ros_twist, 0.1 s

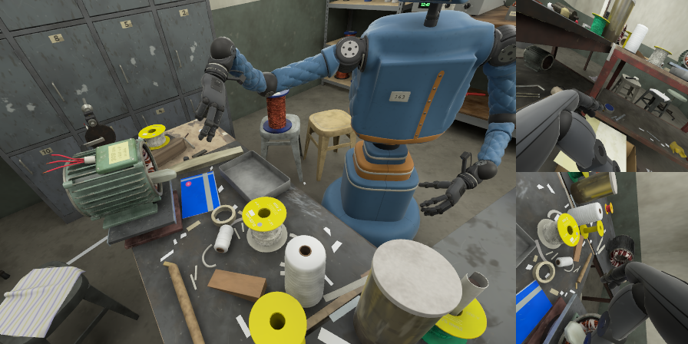R 551 -684 1032, 30 -57 -77, 89 46 0, 96, tips 17 -13 122, 29 106 123, 6 107 125, -13 41 67. L 386 52 629, -19 -86 -48, -98 20 4, 96, tips 17 13 122, 29 -106 124, 6 -107 125, -18 -107 121. Camera 1133 -389 1369, -74 -19 -64, -17 98 -10

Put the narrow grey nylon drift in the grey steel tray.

right_twist: {linear: {x: 0.000, y: 0.000, z: 0.000}, angular: {x: 0.00, y: 0.00, z: 0.00}}
right_gripper: {position: 0.096}
right_thumb: {thumb_x: 0.000, thumb_y: 0.000, thumb_z: 0.000}
right_index: {index_x: 0.000, index_y: 0.000, index_z: 0.000}
right_middle: {middle_x: 0.000, middle_y: 0.000, middle_z: 0.000}
right_ring: {ring_x: 0.000, ring_y: 0.000, ring_z: 0.000}
left_twist: {linear: {x: -0.004, y: -0.002, z: -0.040}, angular: {x: 0.00, y: 0.00, z: 0.00}}
left_gripper: {position: 0.096}
left_thumb: {thumb_x: 0.000, thumb_y: 0.000, thumb_z: 0.000}
left_index: {index_x: 0.000, index_y: 0.000, index_z: 0.000}
left_middle: {middle_x: 0.000, middle_y: 0.000, middle_z: 0.000}
left_ring: {ring_x: 0.000, ring_y: 0.000, ring_z: 0.000}
